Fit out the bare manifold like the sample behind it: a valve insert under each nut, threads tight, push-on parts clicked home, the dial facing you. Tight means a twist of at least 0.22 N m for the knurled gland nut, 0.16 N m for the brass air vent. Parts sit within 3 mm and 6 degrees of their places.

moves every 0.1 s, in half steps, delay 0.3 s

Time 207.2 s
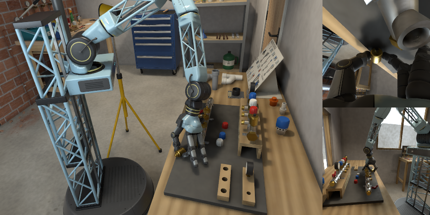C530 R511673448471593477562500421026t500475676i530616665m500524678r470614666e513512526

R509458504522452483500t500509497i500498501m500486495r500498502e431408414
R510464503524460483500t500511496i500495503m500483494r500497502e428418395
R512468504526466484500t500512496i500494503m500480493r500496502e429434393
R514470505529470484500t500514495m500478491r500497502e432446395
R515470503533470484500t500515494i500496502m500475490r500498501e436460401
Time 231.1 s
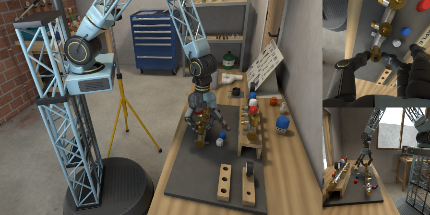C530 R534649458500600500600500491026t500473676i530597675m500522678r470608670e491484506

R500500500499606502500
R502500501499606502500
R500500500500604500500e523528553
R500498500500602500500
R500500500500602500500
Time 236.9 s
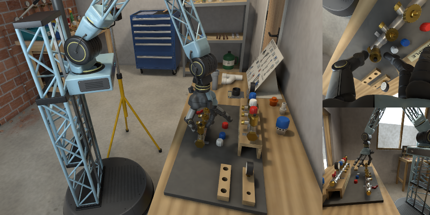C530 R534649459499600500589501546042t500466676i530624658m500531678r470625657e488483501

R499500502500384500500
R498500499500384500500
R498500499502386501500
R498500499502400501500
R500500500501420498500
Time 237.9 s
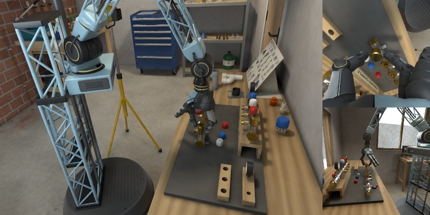C530 R534649459500600500437500577042t500466676i530624658m500531678r470625657e476481477

hold
hold
R497500500t500503500i500501499m500498500
R497502500t500506500m500495500
Rm500495500
Rt500506500m500495500
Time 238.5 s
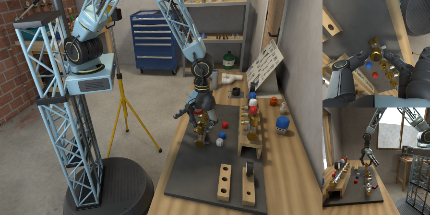C530 R534649459500600500432500573042t500466676i530624658m500531678r470625657e475481476

Rt500501500m500495500
Rm500495500
Rm500495500
R498500499500502500500t500505499m500496499
R498500499500514500500t500510497i500499501m500489496r500495505
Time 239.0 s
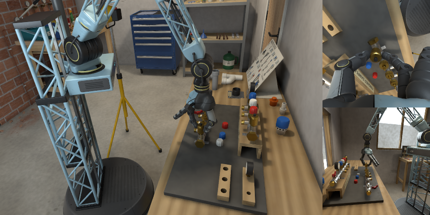C530 R534649459500600500432500573030t500471676i530623659m500525678r470625657e475481476

R500500500500530500500t500515495i500495504m500482493r500493506
R500500500500554500500t500515495i500491507m500480492r500493506
R500498503500578500500t500515495i500491507m500480492r500492506
R502498501500598500500i500492506r500492506e524496549
R502498501500610500500i500492505r500492506
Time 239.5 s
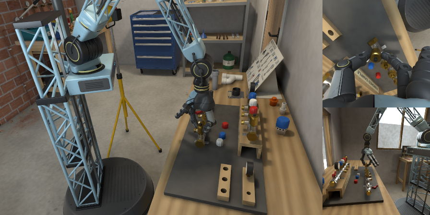C530 R534649459500600500439500580027t500473676i530621660m500522678r470621660e476481477

R502498501500616500500i500493505r500492505
R500498500500618500500i500493504r500492505
R500498500499618502500r500493504
R500498500499616502500i500498501r500493504e529506560
R500498500499616502500i500497502r500494503
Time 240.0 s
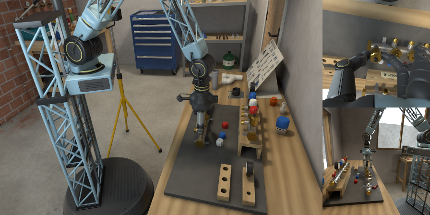C530 R534649459500600501530499595026t500473676i530608670m500522678r470608670e481481488

R500498500500616500500
R500498500500616500500i500497501r500496502
R498498499500616500500i500500499r500496502e529514560
R498498499499614502500i500500499
R498498499499612502500i500496501
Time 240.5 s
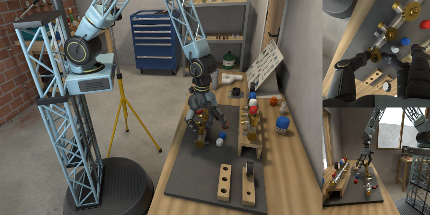C530 R534649459500600500595500532026t500473676i530602674m500522678r470600674e488483501

R498498499499610502500i500494503r500498500
R498498499500608500500
R498498499500604500500
R498498499500602500500e523526553
R498498499499602502500
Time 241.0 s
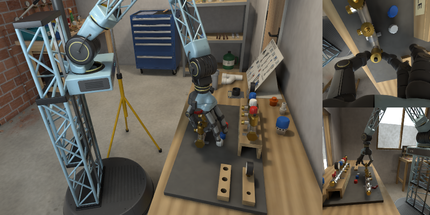C530 R534649458500600500571500430026t500473676i530596675m500522678r470595676e495487515

R497498500499602502500
R497498500500602500500
R497498500500600500500
R497498500500598500500e521534547
R497498500502596501500
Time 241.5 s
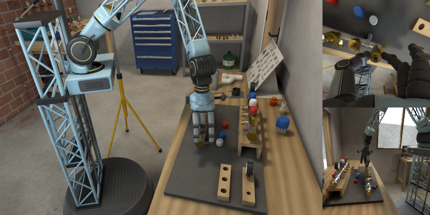C530 R534649458500600500488500401026t500473676i530595676m500522678r470594676e501494528

R497498500500594500500
R497498500500592500500
R499498502500592500500e515534538
R499498502502594501500
R499498502500594500500
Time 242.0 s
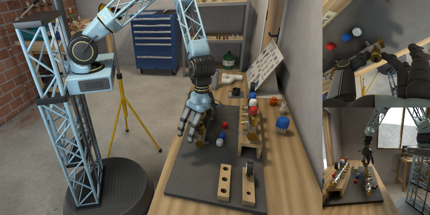C530 R534649458500600500417500445026t500473676i530595676m500522678r470594676e506501539

R499498502500592500500e512532531
R499498502500590500500
R499498502500590500500
R499498502500584500500e510530527
R499498502500566500500
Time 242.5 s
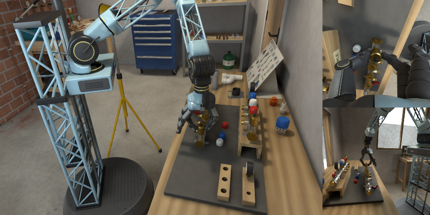C530 R533649458500600500401500516026t500473676i530595676m500522678r470594676e509510547

R499498502500542500500
R499498502500520500500
hold
hold
Rt500514496
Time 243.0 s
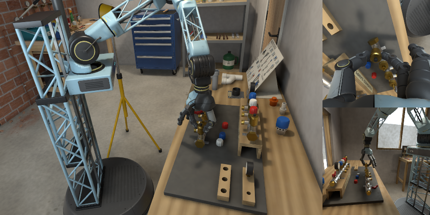C530 R533650459500600500431500573026t500473676i530595676m500522678r470594676e512516553

Rt500507498m500490497
R499496502t500500499m500500501
Rt500499500m500501500
hold
Rt500500499m500501499
R500500500500498500500t500499500i500502499m500502500r500502499
R500500500500486500500t500496500i500505497m500506500r500506498
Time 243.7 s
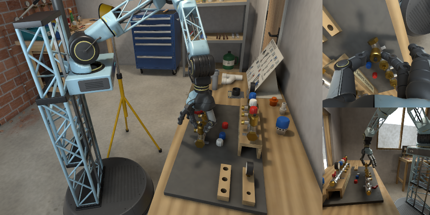C530 R533649459500600500432500573029t500471676i530595676m500523679r470594676e512516553

R500500500500470500500t500494500i500517491m500507500r500515492
R500498500500444500500i500517490r500517490
R498498499500422500500t500498500i500516490r500516490e492476480
R498500499500410500500i500514490r500513491
R500500497500410500500t500501500i500511491r500510492
R500500497500408500500i500507494r500508494e488470469
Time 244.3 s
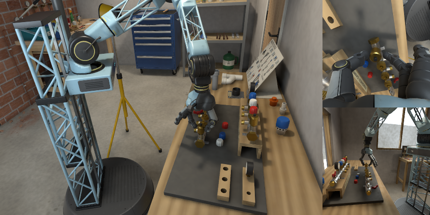C530 R533649459500600500422500563040t500467676i530606671m500529678r470604671e511514551

R501498498500408500500
R500500500500406500500
R500498500500406500500i500501499e485468465
R500500497500406500500
R500500500500406500500
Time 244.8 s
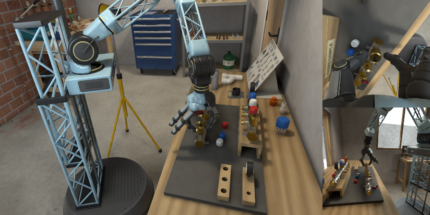C530 R533649458500600500402500480042t500466676i530624658m500531678r470624657e508506544

R500500500500404500500e482470460
R500498500501402498500
R502498501501402498500
R501498498500402500500e483472458
R500500500500400500500
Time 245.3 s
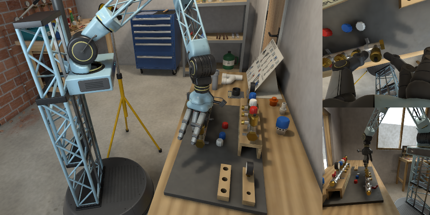C530 R533649458500600500450500414042t500466676i530625657m500531678r470624657e504498535

R502500501500400500500
R500500500500398500500
R500498500500396500500e478478455
R502500501500394500500
R499500502500390500500
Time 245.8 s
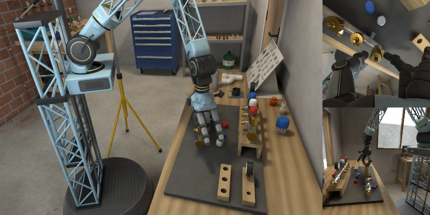C530 R534649459500600500535500406042t500466676i530625657m500531678r470624657e499491523

R500500500500388500500
R500498500500388500500
R500500503502388501500e477486449
R499500502502388501500
R497500500500384500500
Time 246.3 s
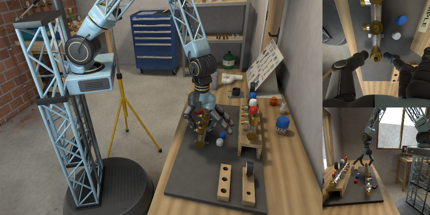C530 R534649459500600500597500475042t500466676i530625657m500531678r470624657e492485510

R498498499501382498500
R499498502501382498500e473492449
R499500502502384501500
R499502502500384500500
R498500499500384500500
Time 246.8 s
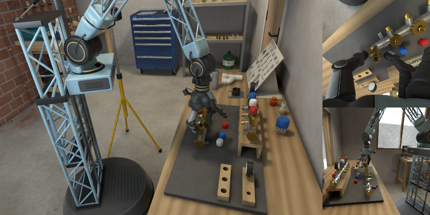C530 R534649459500600500571500570042t500466676i530625657m500531678r470624657e486482496

R497500498500386500500
R500500500500400500500
R500500500501418498500
R500500500503442500500e487502474
R500500500502462501500
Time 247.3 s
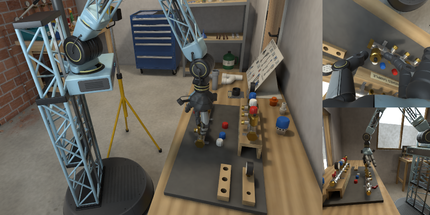C530 R534649459500600500486500599042t500466676i530625657m500531678r470624657e479481484

R500500503500480500500
R499500502500490500500
R497500498500496500500
hold
R500500500
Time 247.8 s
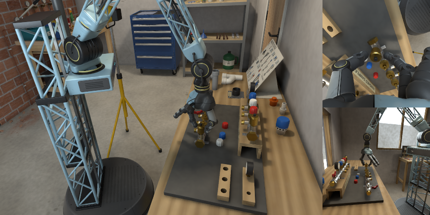C530 R534649459500600500433500574042t500466676i530625657m500531678r470624657e476481478

hold
Rt500502500m500499500
R502500501t500506500m500495500
hold
Rt500506500m500495500
Rt500506500m500495500
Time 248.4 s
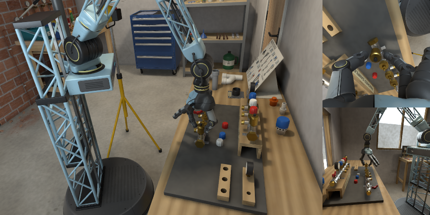C530 R534649459500600500432500573042t500466676i530625657m500531678r470624657e476481477

Rt500501500m500495500
Rm500495500
Rt500504499m500497499
R500502500500502500500t500510497i500495504m500490496r500497502
R500502500500512500500t500515495i500493506m500483493r500493506
R500500500500526500500t500516495i500492506m500481493r500493506
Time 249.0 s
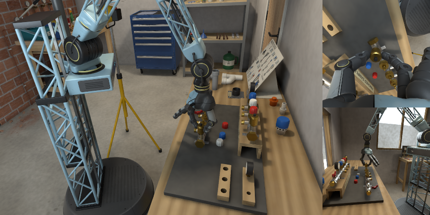C530 R534649459500600500432500573029t500471677i530625657m500523678r470624657e476481477

R499500502500552500500i500492506m500481493r500492506
R500500503500576500500i500492506r500492506
R500500503500596500500i500492505r500492506
R500500503500610500500i500492505r500492505
R502500501500616500500i500492505r500492505
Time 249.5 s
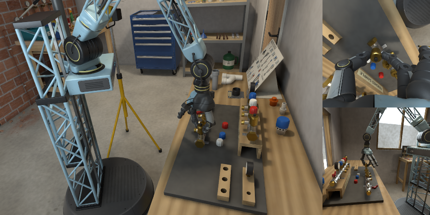C530 R534649459500600500453500588026t500474676i530615664m500523677r470615665e477481479

R502500501499618502500i500492505e530502561
R502500501499618502500i500492505r500494503
R502500501500618500500i500491504
R502500501500616500500i500494503r500495502
R502500501500616500500i500496502r500495502e529512560
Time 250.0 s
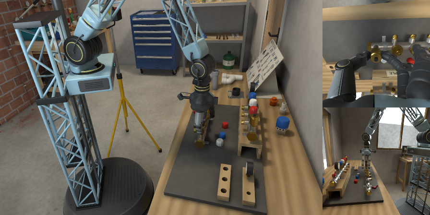C530 R534649459500600500547500588026t500474676i530603672m500523677r470605672e483481491

R502500501499616502500r500495502
R502500501499616502500
R502500501500614500500
R500500500500614500500
R500500500500610500500e527522558
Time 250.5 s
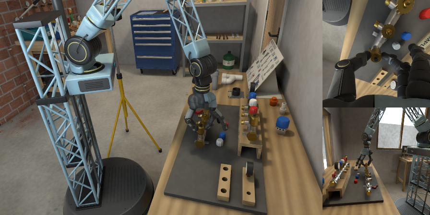C530 R534649459500600500600500505026t500474676i530595676m500523678r470596675e490484505

R501500498499608502500
R500500500499604502500
R500500500500602500500
R500500500500602500500
R500500500500602500500
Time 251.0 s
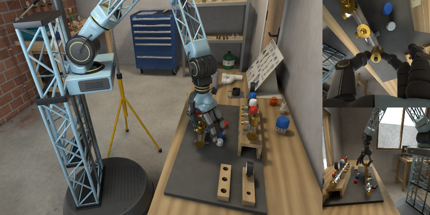C530 R534650458500600501566500425026t500474676i530595676m500523678r470595676e497489518

R500500500499600502500e523532553
R500500500499600502500
R500500500500598500500
R500500500500596500500e518532540
R498500499500594500500
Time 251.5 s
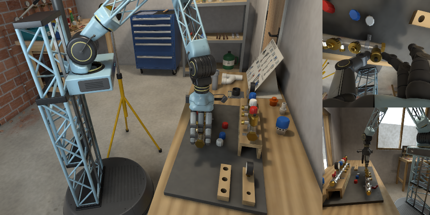C530 R534650458500600500474500404026t500474676i530595676m500523678r470595676e502495530

R500500500499594502500
R499500502500594500500e515534538
R499500502500594500500
R499500502500592500500
R500500500500592500500e514534532
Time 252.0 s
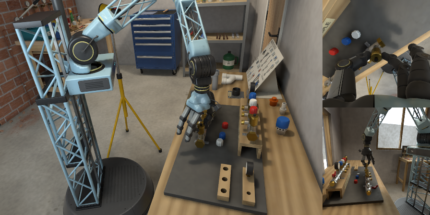C530 R534650459500600500414500449026t500474676i530595676m500523678r470595676e507503541

R498500496500592500500
R500500500500592500500
R498500496499588502500e511532523
R496500492499570502500
R495500497500546500500
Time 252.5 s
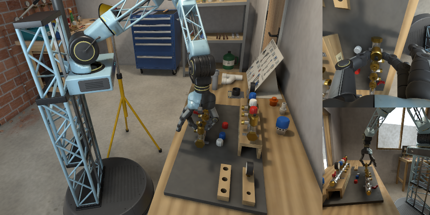C530 R534650459500600500404500527026t500474676i530595676m500523678r470595676e510512549

R493500495500524500500
hold
R492500494
hold
Rt500510496m500486495
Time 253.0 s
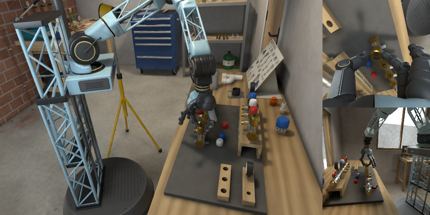C530 R535650460500600500430500571025t500474676i530595676m500522677r470595676e512516553

Rt500504499m500495499
R492498494t500499500m500501500
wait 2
Rt500500499m500500499
R497500500500498500500t500498500m500502500
R498500499500488500500t500495500i500510495m500506500r500510495e500500500
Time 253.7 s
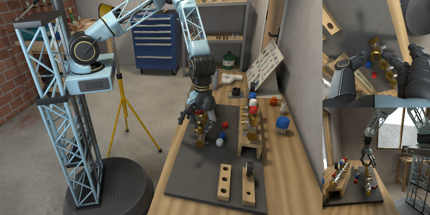C530 R534649459500600500430500572029t500472676i530595676m500524678r470595676e512516553

R500500500500472500500t500495499i500517491r500519489
R500500500500448500500i500519489r500520488
R500500500500428500500t500499500i500515490m500501500r500518488e493476483
R498500499500416500500i500511492r500511492
R501500498500412500500i500508493r500507494
